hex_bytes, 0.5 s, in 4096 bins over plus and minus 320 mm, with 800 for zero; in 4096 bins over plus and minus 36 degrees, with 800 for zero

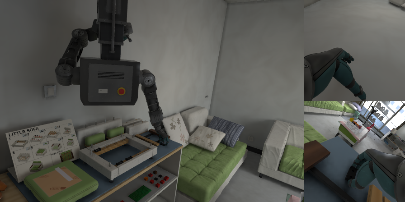R 179 837 1699, 0 100 -1, 86 0 -51, 40, tips 15 21 124, 23 76 125, 6 76 125, -10 40 61. L -280 -47 1748, -69 54 47, -39 27 -88, 96, tips 15 12 123, 21 -106 124, 4 -106 125, -13 -107 122. Base. Camera 864, 2 25 97, 100 -9 0

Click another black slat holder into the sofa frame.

7F47F47B58008007E3BDC7F47A683780582A81480182F8168008067E9800800800800800800000800800800800800800800800800800800800800800800
